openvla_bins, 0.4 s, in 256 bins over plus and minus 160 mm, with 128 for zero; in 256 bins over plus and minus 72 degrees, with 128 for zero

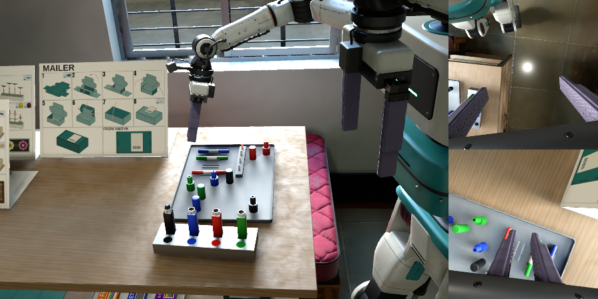R -95 -41 1477, -16 93 33, -9 -35 93, 27. L 214 -9 761, 7 86 51, 16 49 -86, 128. Base. Camera 1591, -7 -86 -51

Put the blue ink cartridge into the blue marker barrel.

133 127 177 142 149 119 54 128 128 128 128 128 128 255 128 128 128
